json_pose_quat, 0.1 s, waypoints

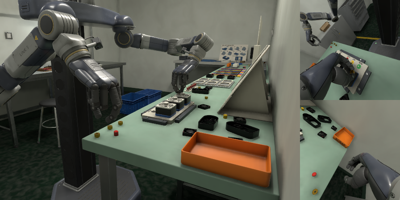R 450 -415 100, 0 0 -100, 100 0 0, 23, tips 15 28 124, 24 66 126, 6 66 125, -10 40 66, -22 39 59. L 464 85 69, 0 0 -100, 50 87 0, 6, tips 17 -36 124, 24 -59 125, 6 -56 124, -10 -43 56, -22 -42 51. Base. Camera 775 -791 267, -45 85 -26, 88 47 0
{"right": {"position": [0.450, -0.415, 0.100], "rotation": [0.000, -0.707, -0.707, 0.002], "gripper": 0.023, "thumb": [0.015, 0.028, 0.124], "index": [0.024, 0.066, 0.126], "middle": [0.006, 0.066, 0.125], "ring": [-0.010, 0.040, 0.066], "little": [-0.022, 0.039, 0.059]}, "left": {"position": [0.464, 0.085, 0.069], "rotation": [0.001, -0.258, -0.966, 0.000], "gripper": 0.006, "thumb": [0.017, -0.036, 0.124], "index": [0.024, -0.059, 0.125], "middle": [0.006, -0.056, 0.124], "ring": [-0.010, -0.043, 0.056], "little": [-0.022, -0.042, 0.051]}, "base": [0.000, 0.000, 0.000]}

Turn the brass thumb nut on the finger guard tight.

{"right": {"index": [0.024, 0.066, 0.125], "little": [-0.021, 0.039, 0.060]}, "left": {"position": [0.464, 0.086, 0.069], "rotation": [0.001, -0.382, -0.924, -0.005], "gripper": 0.000, "thumb": [0.014, -0.053, 0.118], "index": [0.021, -0.046, 0.121], "middle": [0.006, -0.053, 0.122], "little": [-0.021, -0.041, 0.052]}}
